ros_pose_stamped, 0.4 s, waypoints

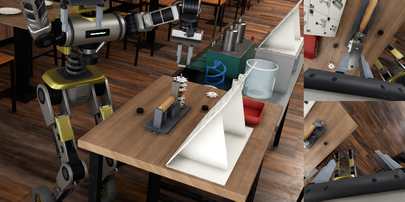R 445 -260 365, 0 0 -100, 0 -100 0, 110. L 507 147 215, 0 0 -100, -77 -64 0, 27. Base. Camera 1618 -905 741, -70 58 -42, 60 80 10
right_pose: {position: {x: 0.4448, y: -0.2600, z: 0.3654}, orientation: {x: -1.000, y: 0.000, z: 0.000, w: 0.001}}
right_gripper: {position: 0.1100}
left_pose: {position: {x: 0.5071, y: 0.1469, z: 0.2147}, orientation: {x: 0.905, y: -0.425, z: 0.003, w: 0.001}}
left_gripper: {position: 0.0268}
base: {forward: 0.0000, left: 0.0000, turn_left: 0.000}

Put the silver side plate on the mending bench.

right_pose: {position: {x: 0.4448, y: -0.2597, z: 0.3655}, orientation: {x: -1.000, y: 0.000, z: 0.000, w: 0.000}}
left_pose: {position: {x: 0.4630, y: 0.2386, z: 0.1764}, orientation: {x: 0.972, y: -0.236, z: 0.001, w: -0.001}}
left_gripper: {position: 0.0137}
base: {forward: -0.0002, left: 0.0000, turn_left: 0.000}
